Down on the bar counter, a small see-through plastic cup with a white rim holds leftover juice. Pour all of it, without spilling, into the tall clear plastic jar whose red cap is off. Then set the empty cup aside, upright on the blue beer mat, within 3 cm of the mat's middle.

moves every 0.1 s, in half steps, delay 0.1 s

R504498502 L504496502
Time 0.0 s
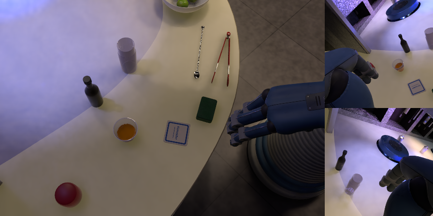C567 R538669438500600500400500504153t526483696i537667699m507668700r478668694e679584453 L569674313500600500600500496154t526517696i537333698m507332700r478331694e684609236

hold
Li501500500m501500500r500517502
R503496504 L503498504i503500500m502500500r500566490
Li504500500m503500500r502593454
Lm503500500r504578417
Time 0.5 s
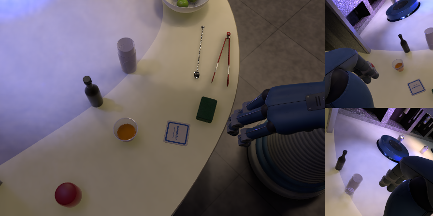C567 R538669438500600500400500504153t526483696i537667699m507668700r478668694e679584453 L569675313500600500600500496154t526517696i539333699m509332700r478379691e684610236

Lr504536427
hold
L504496502r500500489
Lt500499500i501502501m500501500
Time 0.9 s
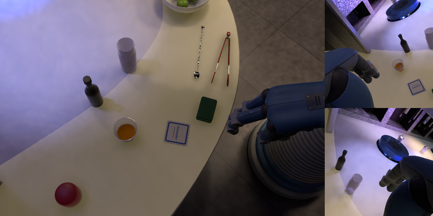C567 R538669439500600500400500504153t526483696i537667699m507668700r478668694e679584453 L569675313500600500600500496154t526518696i541333699m511332700r482436608e684609237

L499500502502500501500t500491502i501513501m500509500
L492508503504498502500t500486502i500515501m500512500e476518495
L477520502510494503500t500486502i500511500m500512500e463536484
L463534502513490504500m500512500e456544481
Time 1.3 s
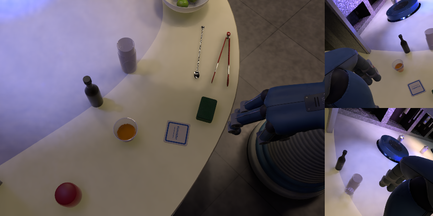C567 R538669439500600500400500504153t526483696i537667699m507668700r478668694e679584453 L568675313500600501600500497137t526508698i542347700m511342699r481436607e684610236

L446548500520488505500t500496500i500504500m500505500e456544481
L433562501523486507500i500504500m500505500
L420574501529486510500t500498498i500504500m500503500
L411582501531484510500t500501500m500504500r500500499
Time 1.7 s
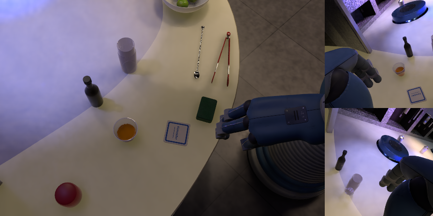C567 R538669438500600500400500504153t526483696i537667699m507668700r478668694e679584453 L559684314497599512600502504124t527501698i542352700m511351699r481436607e678617233

R505498504 L405586498531482510500t500489502i500508501m500508500r500499496
L402588496530482512500t500498500i500501500m500501500r500500499
L401588498530482512500t500489500i500504500m500504500r500500498
L401590498527482513500t500505498i500496499m500496500r500500502
